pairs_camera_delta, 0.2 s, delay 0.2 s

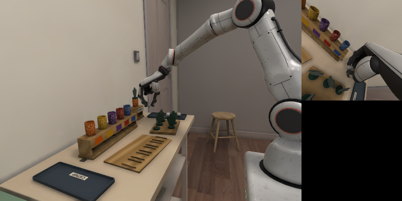R -8 16 1007, 2 95 32, -97 -6 23, 17, tips 21 47 176, 34 84 177, 9 86 177, -14 58 86, -31 57 78. Base. Camera 1103, -4 -98 -19

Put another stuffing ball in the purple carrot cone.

position x=-64 y=-8 z=-80 rotation rx=-3.6 ry=-2.7 rz=-1.1 grip=-3 thumb thumb_x=+0 thumb_y=+1 thumb_z=+0 index index_x=+0 index_y=-1 index_z=+0 middle middle_x=+0 middle_y=-1 middle_z=+0 ring ring_x=+0 ring_y=+0 ring_z=+0 little little_x=+1 little_y=+0 little_z=+1 | base forward=+0 left=+0 turn_left=+0.0
